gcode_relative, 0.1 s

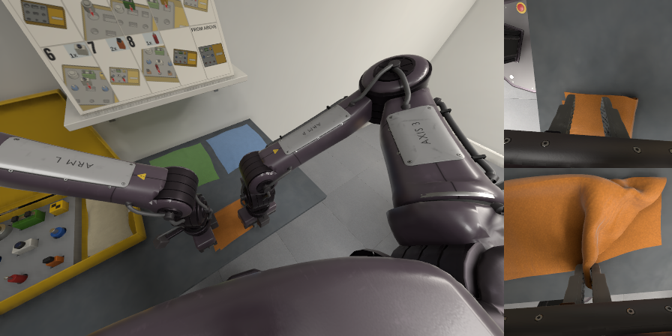R 326 -90 21, 0 0 -100, 27 -96 0, 9. L 311 74 46, 0 0 -100, 97 25 0, 34. Base. Head -15 52. Camera 128 -20 599, 59 -16 -79, -26 -97 0

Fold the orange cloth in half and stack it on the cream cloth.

T1 G91 G1 X-0.4 Y0.5 Z0.2 A0.0 B0.0 C0.0 S6.6
